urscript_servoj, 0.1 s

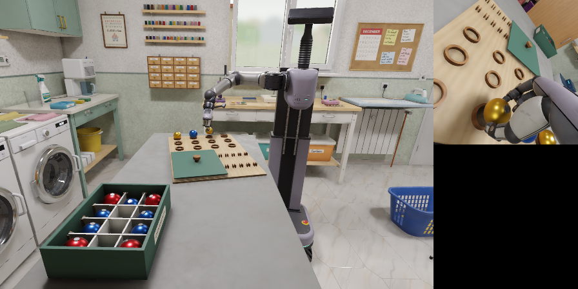R joints 88 131 75 109 -75 -41 -33, 253 -507 937, 0 0 -100, 100 0 0, 24, tips 13 14 104, 12 64 105, 5 36 58, -8 35 51. Torso joints 827. Base. Camera 1536 -269 1315, -93 -14 -34, -15 99 2
servoj([1.5373, 2.2885, 1.3069, 1.9039, -1.3006, -0.7088, -0.5770])
rq_move(180)
set_thumb([0.013, 0.014, 0.104])
set_index([0.012, 0.064, 0.105])
set_middle([0.005, 0.036, 0.058])
set_ring([-0.008, 0.035, 0.051])
set_torso([0.827])
set_base([0.000, 0.000, 0.0000])

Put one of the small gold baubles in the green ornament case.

servoj([1.5001, 2.2992, 1.4676, 1.9078, -1.2771, -0.8175, -0.5102])
rq_move(227)
set_thumb([0.013, 0.018, 0.104])
set_index([0.012, 0.060, 0.104])
set_base([0.000, 0.000, 0.0001])
